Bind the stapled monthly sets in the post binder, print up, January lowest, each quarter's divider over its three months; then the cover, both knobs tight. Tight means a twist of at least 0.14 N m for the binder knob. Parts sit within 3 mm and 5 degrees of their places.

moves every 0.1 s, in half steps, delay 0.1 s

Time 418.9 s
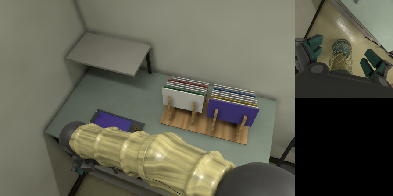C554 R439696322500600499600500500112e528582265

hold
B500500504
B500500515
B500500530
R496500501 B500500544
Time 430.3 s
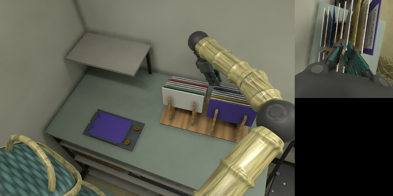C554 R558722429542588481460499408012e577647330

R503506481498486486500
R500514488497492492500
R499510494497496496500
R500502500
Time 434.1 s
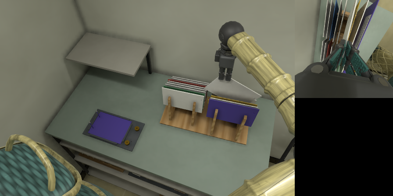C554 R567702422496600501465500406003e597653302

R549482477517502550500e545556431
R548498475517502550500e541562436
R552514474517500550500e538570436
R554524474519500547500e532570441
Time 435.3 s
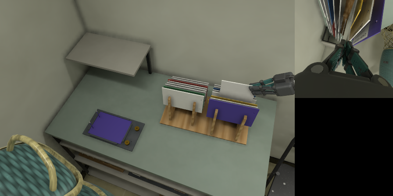C554 R596714409419551530465500406004e612688275

hold
hold
hold
R502502502500500500500
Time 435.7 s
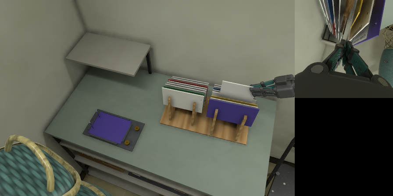C554 R596714409420551530465500406003e612688275

hold
hold
R496502501
hold
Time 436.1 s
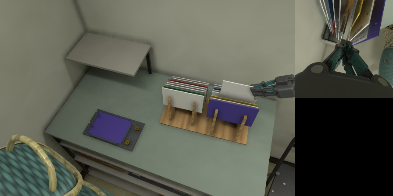C554 R596714409419551530465500406003e612688275

R500498500500500500500
hold
hold
hold
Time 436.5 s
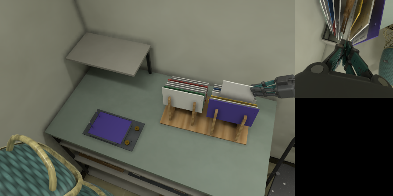C554 R597714409419551530465500406003e612688275

hold
R496500501500500500510
R498500500500500500506
hold
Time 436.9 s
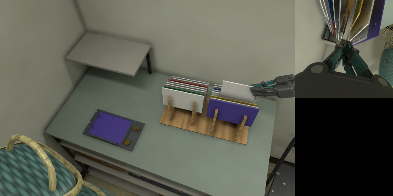C554 R596714409419551530465500406010e612687275

hold
R494500501497500494500
R488506502491500481500
R484506503488500468500
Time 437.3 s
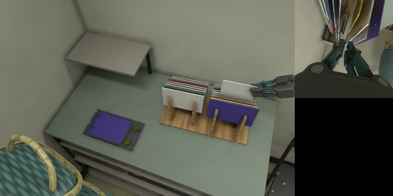C554 R596715409423557528465499406012e611686275

R483500505484500458500
R483492505481500453500e491454518
R483490507481498449500
R483492507483498448500
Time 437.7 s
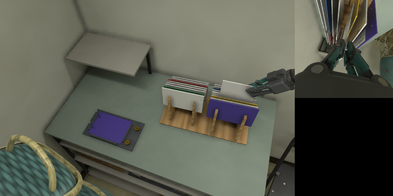C554 R592714410443579521465499406012e610675280

R483492507483500448500
R483490505481500449500
R483488505481500451500e475448543
R485490507484500456500e477458541
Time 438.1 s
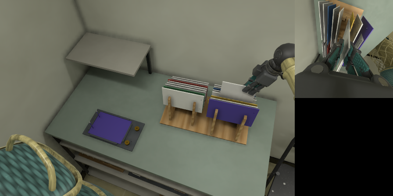C554 R589713411477597508465500406012e605663287

R489494504488500466500e480466534
R492496501492498479500
hold
R498500500498500498500
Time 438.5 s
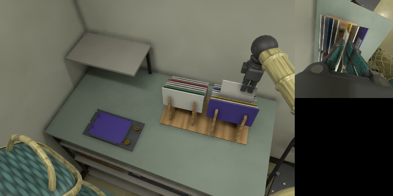C554 R587712412499600500465500406012e602658292

R500500500
hold
hold
hold
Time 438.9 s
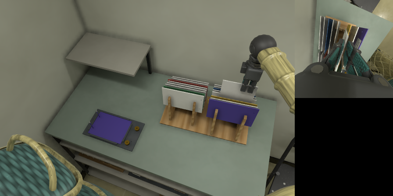C554 R587712412499600500465499406012e602658293

R496498499
hold
hold
hold
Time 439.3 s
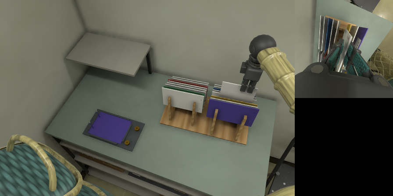C554 R587712412499600500465499406012e602658292

R498500500500500500488
hold
hold
hold
hold
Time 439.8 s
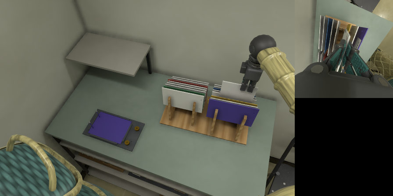C554 R587712412499600500465499406003e602658292

hold
R500470500
R500438502
R499406506e487470508
R498390511502500500500e484466511
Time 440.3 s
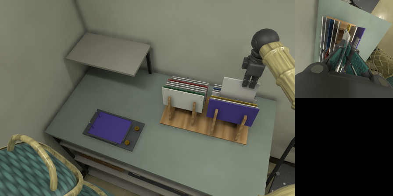C554 R588697413498600500465499406003e600653293

R486388513506496501500e483462507
R464406513511492506500e487468498
R426454515524484512500e505498483
R392502521537476516500e521528472
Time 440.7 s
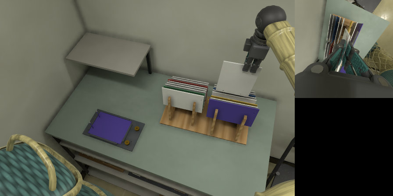C554 R579682416494599510471508405003e598648293

R380528523542472519500e529544467
R378534522541470523500e527550471
R375536518541470523500e524552475
R375538516540470521500e521554482
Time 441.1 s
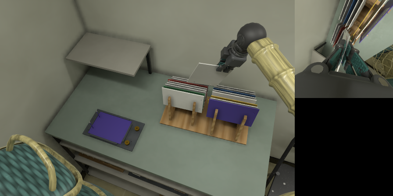C554 R549690421473588539491538408003e604657287

R375538514540470521500e519558491
R376540512538470522500e516564499
R380546509538470522500
R381552505538470522500
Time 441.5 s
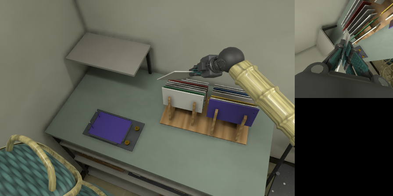C554 R526697424454572552502559419003e607670287

R384556500536470520500e505572519
R386562498533472516500e503578526
R389572495531472515500e499586531
R395576492529472515500e496596533
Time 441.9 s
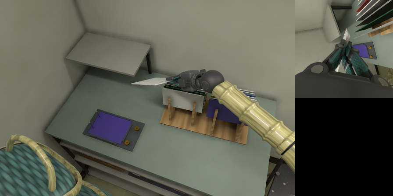C554 R499712424432549555509580440003e607685292

R401578489529474515500
R404580486529476513500
R406582486526478512500
R408582488526480512500e474602537
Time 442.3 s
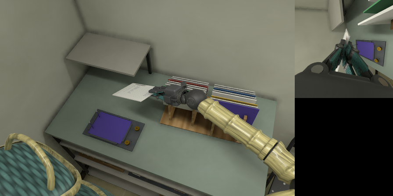C554 R481727422421534551511590457003e604706300

R406584488526480512500e470592540
R406584488526482510500e464602537
R409582490526486510500e455612532
R410586487526488510500e448622526
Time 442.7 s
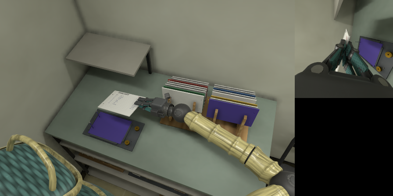C554 R458748420412516544507598480003e596728308

R419580490524490510500e446624514
R432574492520492509500
R444570492517494507500
R452568492515496505500
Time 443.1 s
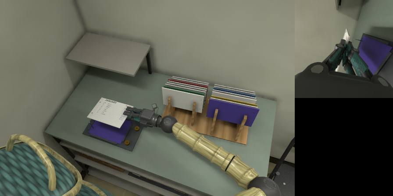C554 R444764418409504540502600495003e584755310

R463562496511496504500
R473554497507498503500
R485546497505500503500
R493538497
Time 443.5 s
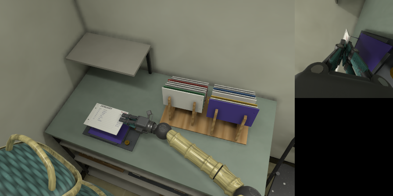C554 R440774418408500539500600500003e574770306

R496522499
hold
R498500500
R500500500
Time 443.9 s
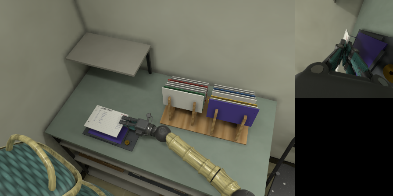C554 R439777418408500539500600500003e573773305

hold
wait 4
R502500500
hold
hold
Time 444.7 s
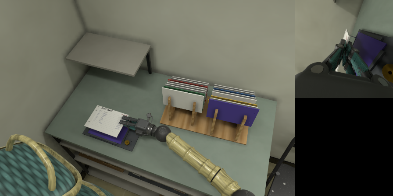C554 R440777418408500539500600500003e573773305

R498498500
hold
R498500502500498502500
R499502506501496504500
R497504509499496506500e479526496
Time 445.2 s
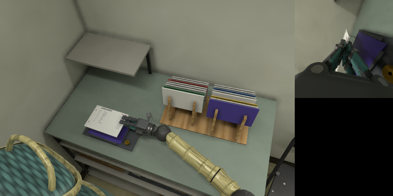C554 R439778419407498537498600500003e572774306

R499502506e485520495
hold
hold
hold
R498502500
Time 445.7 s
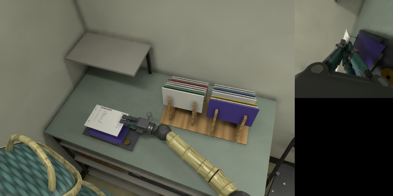C554 R439778419407497537497600500003e570776305

R498504500
R500504500
R500506500
R500510500
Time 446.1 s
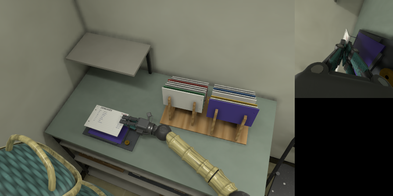C554 R439779419407497537497600500003e570777305

R498512500
R498518498
R500524498
R500528498499500496500
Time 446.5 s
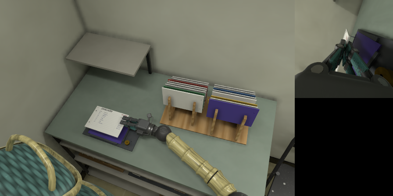C554 R439783419407497537497600500003e568779303

R500528500499502492500
R498522500493502485500
R496512503490500475500
R496498503491498473500
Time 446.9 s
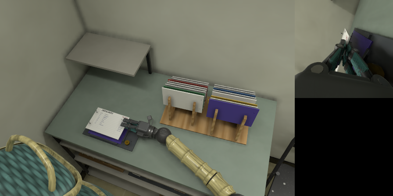C554 R439787419408507538506600496004e572772308

R494500503492500479500
R496500501494500489500
hold
hold
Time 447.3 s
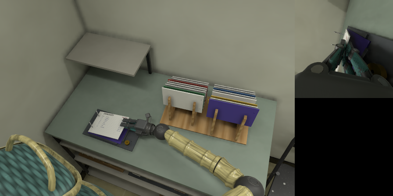C554 R438788420409517537516598492003e577758316

hold
R498498500502498500510
R498500500500500500506
R500500500500500500500
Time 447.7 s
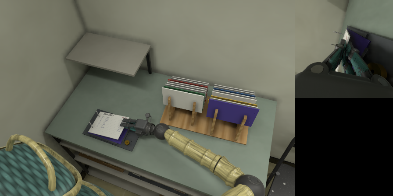C554 R438787420409518537516598493013e577758316

hold
R508502497497500494500
R523506490493500483500e530430521
R538502485492500475500e541398525
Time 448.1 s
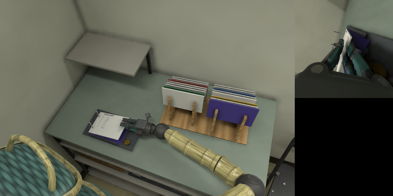C554 R439788419409521536519598491012e580751318

R547496481489500473500e543376527
R561474477491498481500
R575446475495494493500
R588434470496490501500
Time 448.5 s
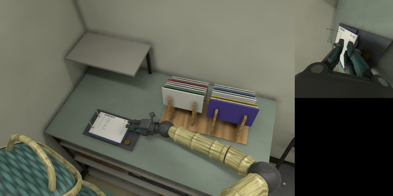C554 R451785414414537534534593485012e591731317

R600438466497488505500e549502408
R606446467496490503500e546498406
R608450467496494501500e544480413
R608448467495498497500e543458419
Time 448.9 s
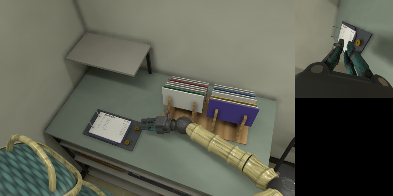C554 R473772407411537527534593485012e601728297

R608446467492502491500e541438424
R601440472491508483500e538420430
R592436478490516477500e532402440
R580434484487520474500e524398451
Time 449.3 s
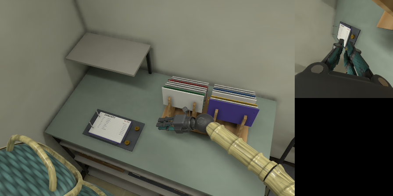C554 R498758400418549530543587476012e609711281

R563438491487522472500e516402465
R552444497489524472500e510414476
R543442504489528470500e502414489
R538440509486530468500e497416505
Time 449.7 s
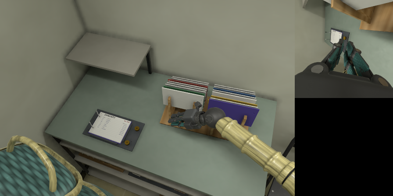C554 R510747398434565538553576462012e612691275

R531442517486534468500
R525442526486538468500
R519440537486540468500
R508444545486544468500
